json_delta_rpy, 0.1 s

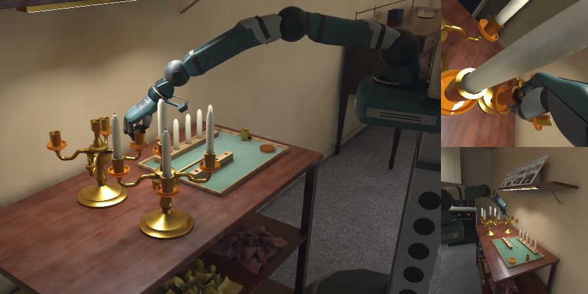R 753 372 948, 22 -17 -96, 67 74 2, 0, tips 8 50 120, 18 49 122, 7 43 74. Base. Camera 37 1520 1503, 33 -86 -40, -93 -37 2

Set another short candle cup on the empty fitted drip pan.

{"arm": {"thumb": {"thumb_x": 3.3, "thumb_y": 11.7, "thumb_z": -9.2}, "index": {"index_x": 3.3, "index_y": -11.3, "index_z": -10.0}}}
